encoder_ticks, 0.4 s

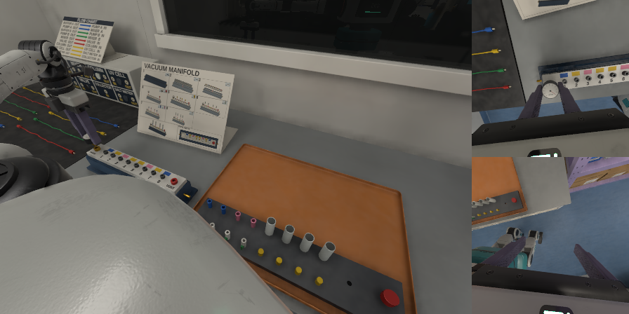R joints 4 133 28 108 -39 100 -148, 307 -316 405, 0 0 -100, 0 -100 0, 128. L joints 93 112 -89 58 -93 93 -31, 116 790 127, 0 0 -100, 39 -92 0, 41. Torso joints 353. Base. Head 49 42. Camera 125 63 529, 49 56 -67, 75 -66 0
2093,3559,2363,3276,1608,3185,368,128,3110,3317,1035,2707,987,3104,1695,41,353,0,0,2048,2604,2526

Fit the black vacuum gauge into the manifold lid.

2094,3559,2363,3276,1608,3185,368,128,3114,3319,1007,2710,999,3082,1697,31,353,0,0,2048,2602,2526
